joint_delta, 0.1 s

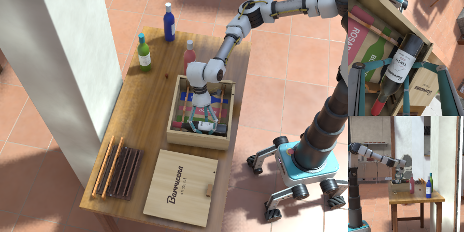R joints 62 29 -74 85 84 -71 -22, 614 -10 86, -5 44 -90, 33 85 40, 53, tips 0 -50 198, 20 14 197, -21 14 197. Torso joints 476. Base. Camera 872 813 1611, -8 -52 -85, -98 19 -3

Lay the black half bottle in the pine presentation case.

R490493490482492517488485t500542491i499475495m499475495 B500500500
